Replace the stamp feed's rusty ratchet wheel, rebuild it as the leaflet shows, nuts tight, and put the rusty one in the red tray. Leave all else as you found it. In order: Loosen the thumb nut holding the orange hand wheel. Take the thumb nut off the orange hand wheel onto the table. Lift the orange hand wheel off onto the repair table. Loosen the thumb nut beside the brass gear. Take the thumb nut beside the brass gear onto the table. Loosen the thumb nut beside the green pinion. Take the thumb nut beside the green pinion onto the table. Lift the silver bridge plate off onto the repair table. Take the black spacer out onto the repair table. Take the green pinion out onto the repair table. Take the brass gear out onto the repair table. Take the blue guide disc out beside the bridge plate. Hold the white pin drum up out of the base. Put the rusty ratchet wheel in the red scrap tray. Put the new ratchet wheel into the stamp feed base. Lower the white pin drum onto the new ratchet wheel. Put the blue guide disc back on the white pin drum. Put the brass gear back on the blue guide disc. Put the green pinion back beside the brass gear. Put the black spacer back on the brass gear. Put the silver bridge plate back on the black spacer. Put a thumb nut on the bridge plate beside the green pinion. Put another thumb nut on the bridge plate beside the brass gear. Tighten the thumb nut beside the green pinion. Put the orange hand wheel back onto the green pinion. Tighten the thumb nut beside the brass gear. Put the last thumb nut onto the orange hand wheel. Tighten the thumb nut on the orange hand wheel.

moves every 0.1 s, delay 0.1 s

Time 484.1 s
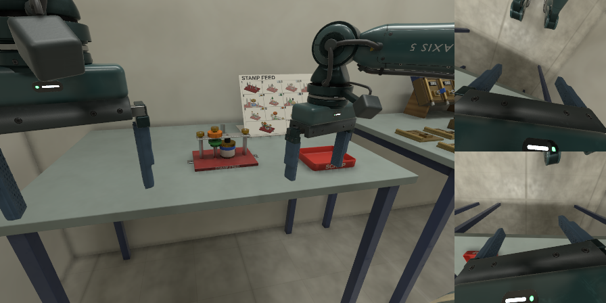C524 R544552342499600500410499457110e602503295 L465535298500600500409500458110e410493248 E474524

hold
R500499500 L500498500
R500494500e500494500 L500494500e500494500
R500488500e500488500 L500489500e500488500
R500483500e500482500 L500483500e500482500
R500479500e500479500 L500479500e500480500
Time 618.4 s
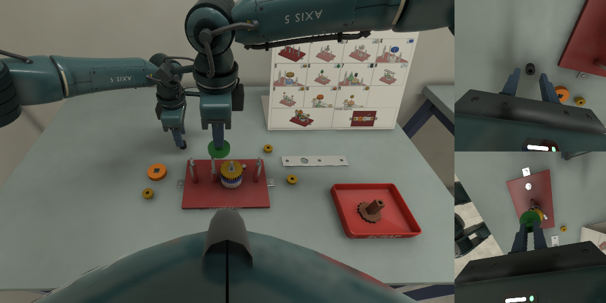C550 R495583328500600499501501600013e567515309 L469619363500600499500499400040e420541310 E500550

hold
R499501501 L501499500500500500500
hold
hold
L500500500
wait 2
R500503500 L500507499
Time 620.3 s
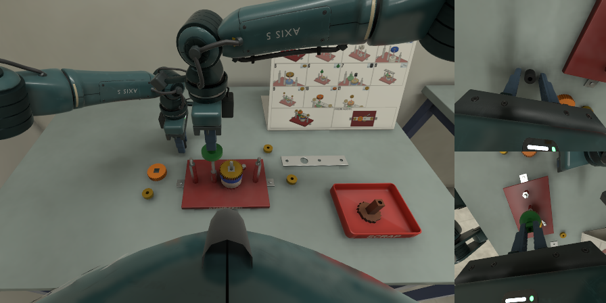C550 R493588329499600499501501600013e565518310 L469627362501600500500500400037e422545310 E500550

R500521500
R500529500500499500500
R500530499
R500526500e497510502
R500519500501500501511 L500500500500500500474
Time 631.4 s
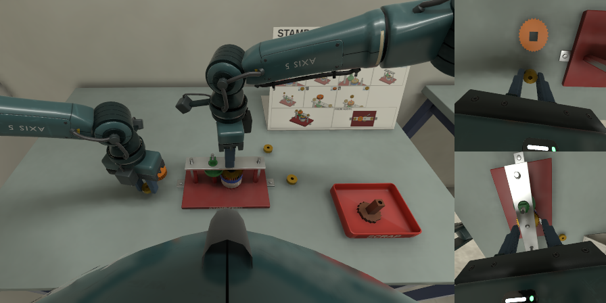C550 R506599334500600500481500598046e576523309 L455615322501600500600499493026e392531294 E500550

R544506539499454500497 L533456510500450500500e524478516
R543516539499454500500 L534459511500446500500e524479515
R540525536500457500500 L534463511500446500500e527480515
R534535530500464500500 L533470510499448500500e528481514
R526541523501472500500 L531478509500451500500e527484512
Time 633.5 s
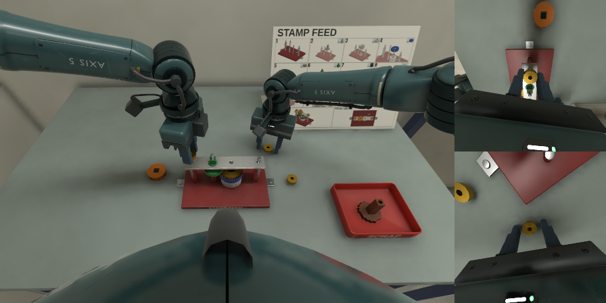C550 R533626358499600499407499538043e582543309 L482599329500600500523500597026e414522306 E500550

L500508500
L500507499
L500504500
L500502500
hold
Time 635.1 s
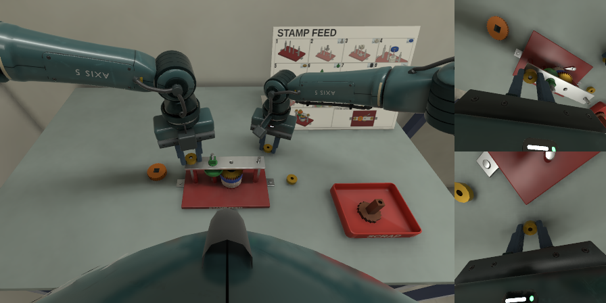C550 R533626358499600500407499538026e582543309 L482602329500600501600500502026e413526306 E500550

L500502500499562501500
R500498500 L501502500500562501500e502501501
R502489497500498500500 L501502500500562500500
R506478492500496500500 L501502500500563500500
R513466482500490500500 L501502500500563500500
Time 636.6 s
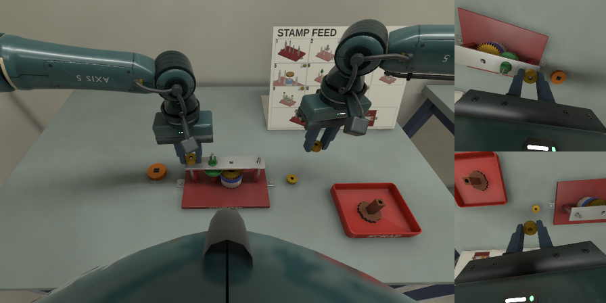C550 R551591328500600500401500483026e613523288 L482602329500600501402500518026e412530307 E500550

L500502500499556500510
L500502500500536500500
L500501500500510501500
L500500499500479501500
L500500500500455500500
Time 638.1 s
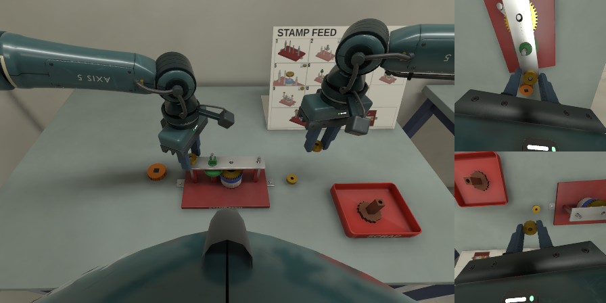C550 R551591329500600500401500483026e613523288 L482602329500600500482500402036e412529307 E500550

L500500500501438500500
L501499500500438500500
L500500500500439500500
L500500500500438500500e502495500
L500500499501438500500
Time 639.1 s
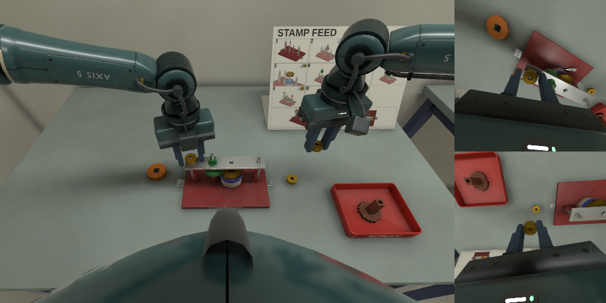C550 R551591329500600500401500483026e613523288 L482602329500600500588500547036e413525307 E500550

L500500500501440500500
L500500500500445500480
L500500500500465499500
L500500500500486500500
L500500500500497500500
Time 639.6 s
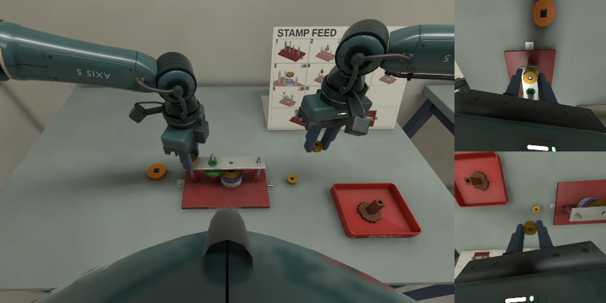C550 R551591329500600500401500483026e613523288 L482603329500600500524500597028e414524306 E500550

hold
hold
hold
hold
L500500500500524500500
L500500500500548500500e500501500
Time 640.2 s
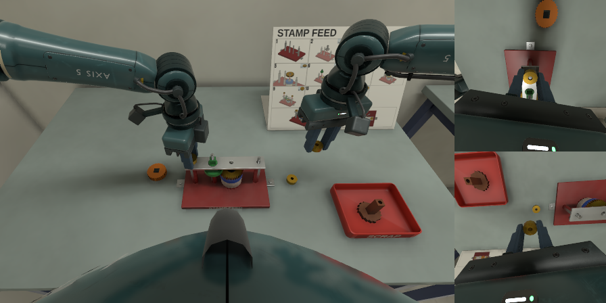C550 R551591329500600500401500483026e613523288 L482603329500600500532500595026e414525307 E500550

L500500500500560500500
L500500500500561500500
L500500500500562500500
L500500500500562501500
L500500500500562501500e502502501
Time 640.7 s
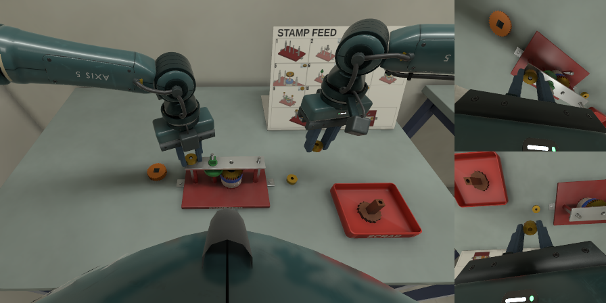C550 R551591329500600500401500483026e613523288 L482602329500600501599500514026e413527306 E500550

L500500500499562501500
L500500500500561501500
L500500500500562500500
L500500500500562500500e500501500
L501500500500562500500
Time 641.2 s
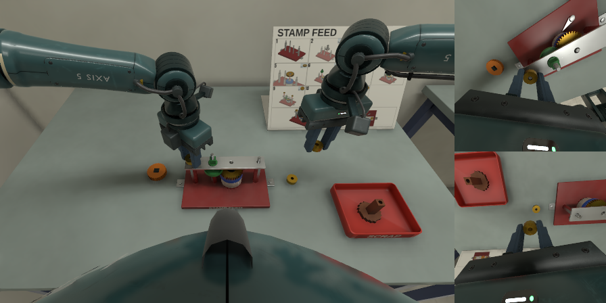C550 R551591329500600500401500483026e613523288 L482602329500600500556500417026e413528307 E500550

L501500500500562500500
L501500500500562500500
L501500500500562500500
L501500500500561500500e500499500
L501500500500562500500
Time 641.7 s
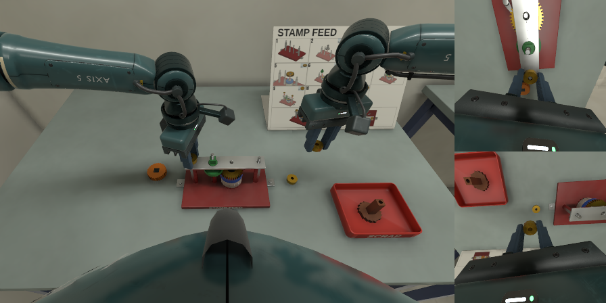C550 R551591329500600500401500483026e613523288 L482602329500600501450501413026e412529306 E500550

L501500500500562501500
L500500500499562501500
L500500500499562501500
L500500500499562500500
L500500500500561500500e500500500
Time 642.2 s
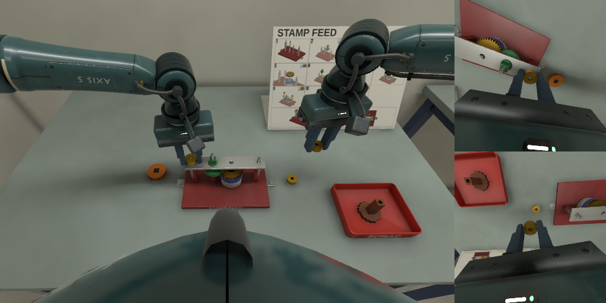C550 R551591329500600500401500483026e613523288 L482603329500600500400500507026e412531307 E500550

L501500500500561500500
L501500500500557500510
L500500500500536500500
L500500499500509500500
L500500499500478500500
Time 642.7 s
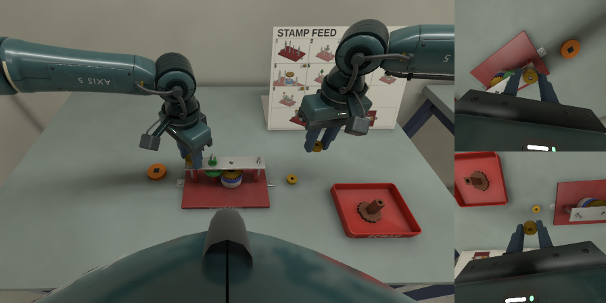C550 R551591329500600500401500483026e613523288 L482603329500600500431500572036e411531306 E500550

L500500500500454500500e501495500
L500500500500442500500
L500500500500439500500
L500501500500438500500
L500500500500438500500
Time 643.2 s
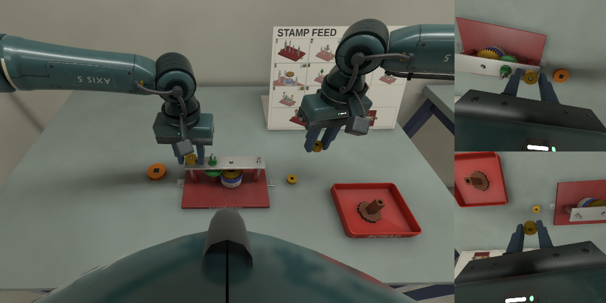C550 R551591329500600500401500483026e613523288 L482603329500600500400500495036e412530307 E500550

L500500500500439500500e501496500
L500500500500438500500
L500500500500438500500
L500500500500438500500
L499500500501438500500
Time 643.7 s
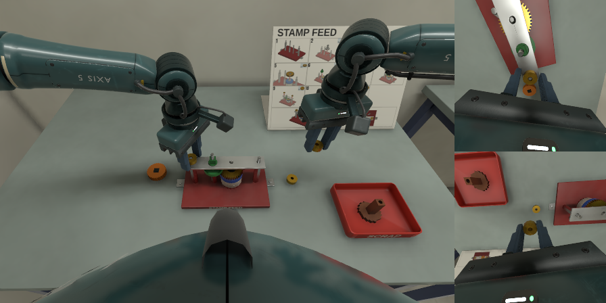C550 R551591329500600500401500483026e613523288 L482603329500600500472500404036e412529307 E500550

L500500500501439500500e501495500
L500500500500439500500
L500500500500438500500
L500500500500438500500
L500500500500438500500e502495500
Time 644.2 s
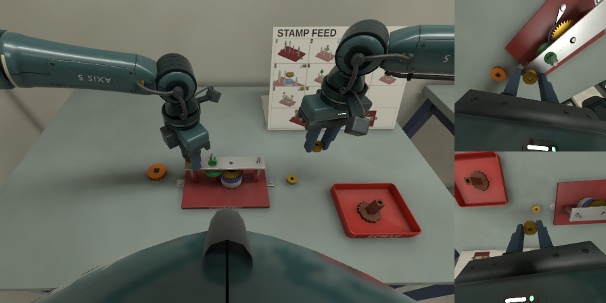C550 R551591329500600500401500483026e613523288 L482603329500600500573500432036e413528307 E500550

L500500500501438500500
L500499500501439500500
L500499500500438500500
L500500500500439500500
L500500500500440500500e502495500
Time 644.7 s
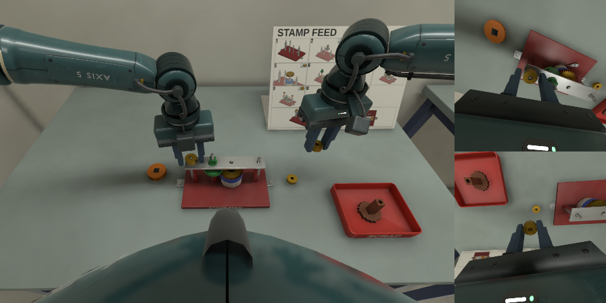C550 R551591329500600500401500483026e613523288 L482603329500600500593500537036e413526307 E500550

L500500500501444500480
L500500500500463500500
L500501500500486500500
hold
hold
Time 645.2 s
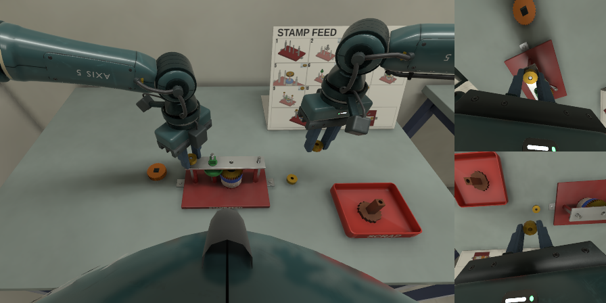C550 R551591329500600500401500483026e613523288 L482602329500600500561500579027e414525307 E500550

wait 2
L500500500500524500500
L500500500500548500500
L500500500500560500500
L500500500500561500500e499502500
L500500500500561500500
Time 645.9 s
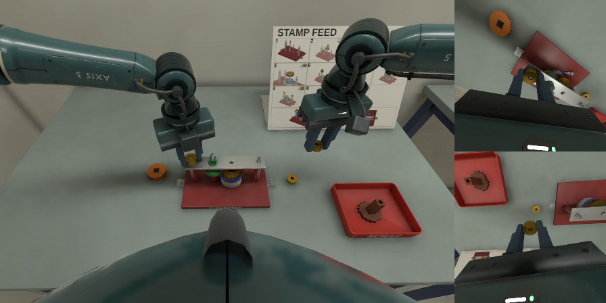C550 R551591329500600500401500483026e613523288 L482603329500600500599500514027e413526307 E500550

L500500500500562500500
L500500500500562501500
L500500500500562501500e502502501
L501500500500562501500
L501500500500562500500
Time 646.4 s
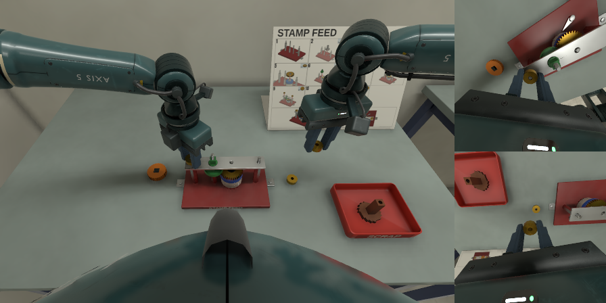C550 R551591329500600500401500483026e613523288 L482603329500600500556500417027e412528307 E500550

L501500500500562500500
L501500500500562500500e500500500
L501500500500562500500
L501500500500562500500
L501500500500561500500
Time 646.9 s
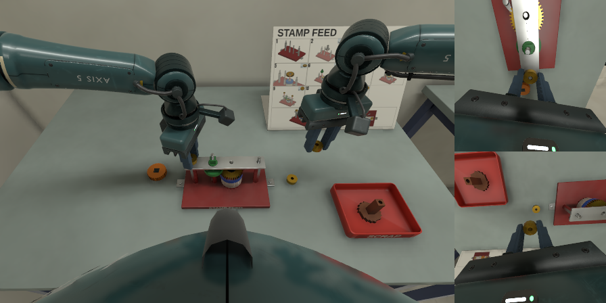C550 R551591329500600500401500483026e613523288 L482603329500600501450501413027e412529306 E500550

L501500499500562501500
L501500499500562501500e502501501
L501500499499562501500
L501500499499562501500
L500500499499562501500e500499500
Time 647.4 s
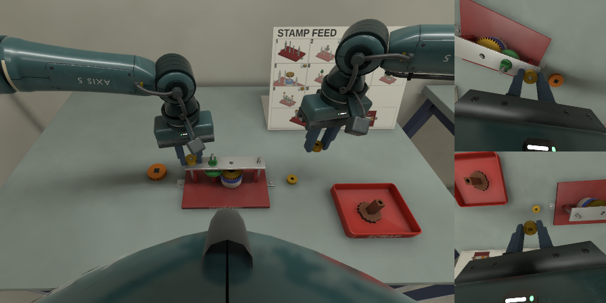C550 R551591329500600500401500483026e613523288 L482603329500600501400500507027e412531307 E500550

L500500499499561501500
L500500499500556501510
L500500499500536500500
L500500500500510500500
L500500500500478500500
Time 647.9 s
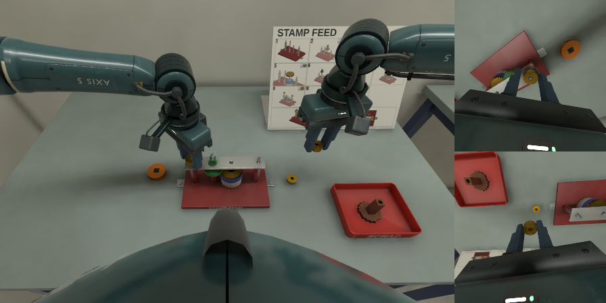C550 R551591329500600500401500483026e613523288 L482603329500600500431500573037e412531307 E500550

L500500500500454500500
L500500500500442500500e503497501
L500500500500439500500
L500500500500438500500
L500500500500438500500e501497500
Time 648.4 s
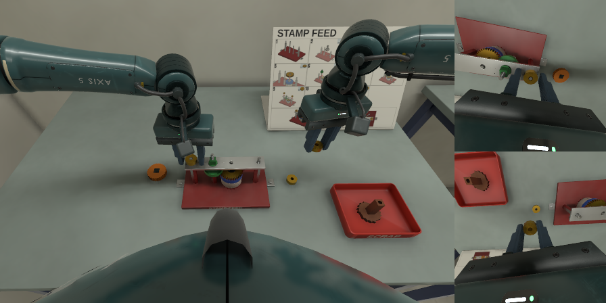C550 R551591329500600500401500483026e613523288 L482603329500600500401500483037e412531307 E500550

L500500501500438500500
L500500500500439500500
L500500500500439500500
L500500500501438500500e501495500
L500500500501438500500
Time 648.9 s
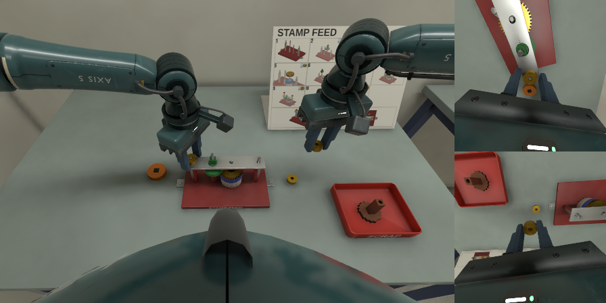C550 R551591329500600500401500483026e613523288 L482603329500600500472500404037e413529307 E500550

L500500500500439500500
L500500500500438499500
L500500500500438500500
L500500500500438500500e501496500
L500500500500438500500
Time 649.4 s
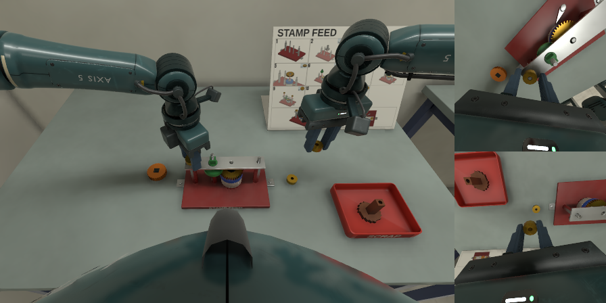C550 R551591329500600500401500483026e613523288 L482603329500600500574500433037e413528307 E500550

L500499500501439500500
L500500499501439500500e502495500
L500500500500438500500
L500500500500438500500
L500500501500440500500
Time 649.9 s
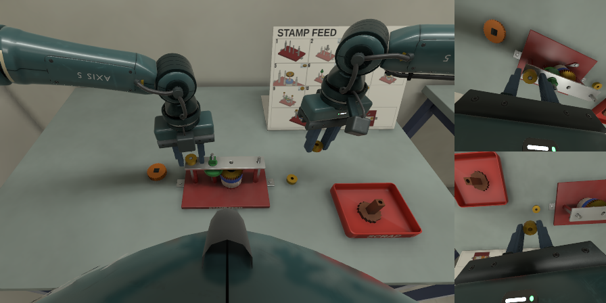C550 R551591329500600500401500483026e613523288 L482603329500600500593500537037e413526307 E500550

L500500500500444500479
L500500500500464500500e501496500
L500500500500486500500
hold
hold
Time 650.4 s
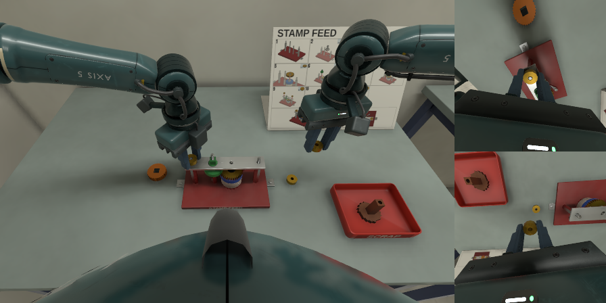C550 R551591329500600500401500483026e613523288 L482603329500600500561500579027e414525307 E500550

L500500500500524500500
L500500500500549500500
L500500500500560500500
L500500500500561500500
L500500500500562500500e500501500
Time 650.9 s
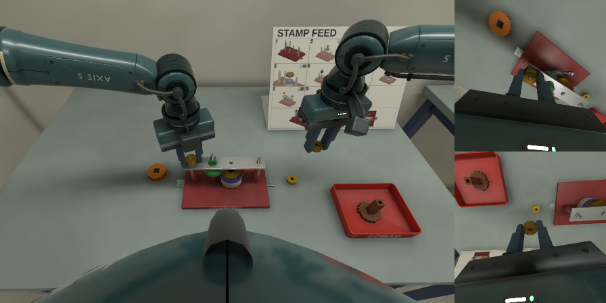C550 R551591329500600500401500483026e613523288 L482603329500600500597500525027e413527307 E500550

L500500500500561500500
L500500500500561500500
L500500500500562500500
L500499500500562500500
L500499500500562501500e500500500
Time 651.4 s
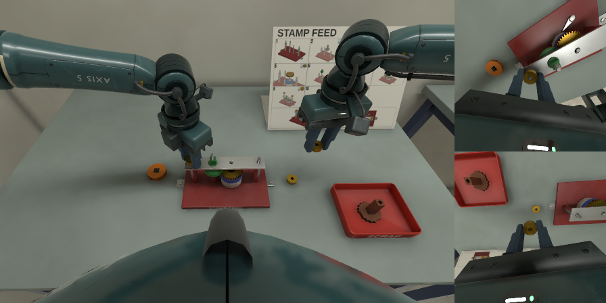C550 R551591329500600500401500483026e613523288 L482603329500600500556500417027e412529306 E500550

L500499500500562501500
L501499500500562501500
L501499500500561500500
L501499500500561500500e500500500
L500499500499562500500
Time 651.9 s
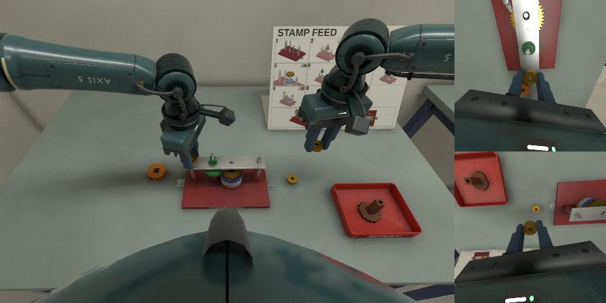C550 R551591329500600500401500483026e613523288 L482603329500600501450501413027e412529307 E500550

L500499500499562500500
L500499500500562500500
L500499500500562501500
L500499500500562501500e500498500
L500499500500562501500
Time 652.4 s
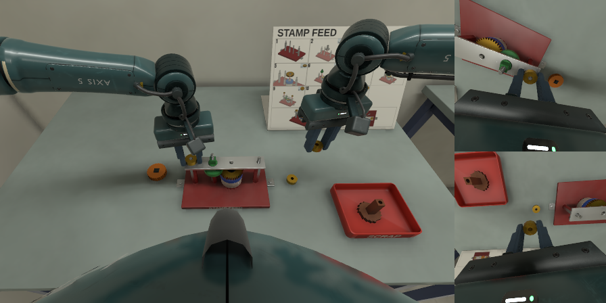C550 R551591329500600500401500483026e613523288 L482603329500600500400500506027e412531306 E500550

L500499500500562501500
L500499499499557500500
L500500499499537500500
L500500500500516500500
hold
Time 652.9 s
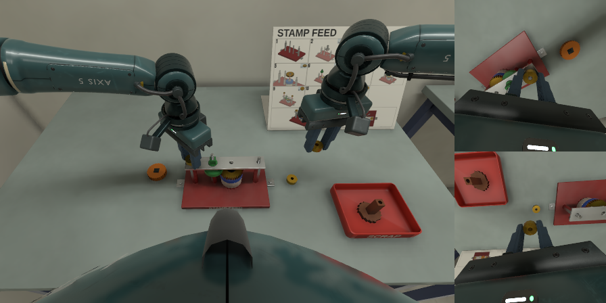C550 R551591329500600500401500483026e613523288 L482603329500600500432500573027e412531307 E500550

hold
L500500500500511500500
L500500500500520500500
L500500500500516500500
hold
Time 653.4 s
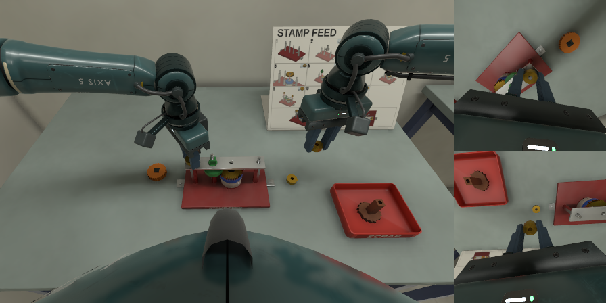C550 R551591329500600500401500483026e613523288 L482603329500600500447500585027e412532307 E500550

hold
L500500500500501500510
hold
hold
hold
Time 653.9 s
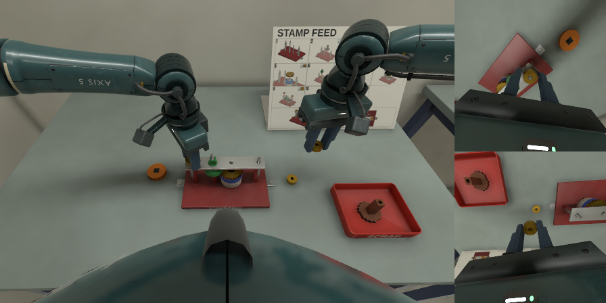C550 R551591329500600500401500483026e613523288 L482603329500600500448500586036e412532307 E500550

R499500500500499500500 L500498499
R491500500500495500500 L500487500500499500500
R480500500500489500500 L499475501500495500504e497485497
R466499500500480500500 L491474503500477500500e492483494
R456499500500473501500 L484482505500458500506e488487492
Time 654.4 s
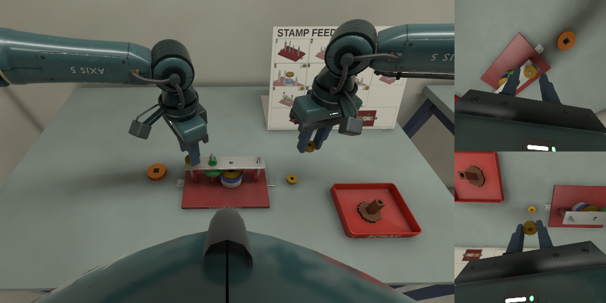C550 R543591329500600500405499468026e607523293 L480595329500600500437500578040e410527305 E500550

R451499500500470501500 L479492507500446500500e486492491
R452500500500472500500 L478499507500442500505
R463500500500478500500 L478505507500441500500
R475500500500485501500 L478509507500440500505
R488500500500492501500 L478513506500440500500
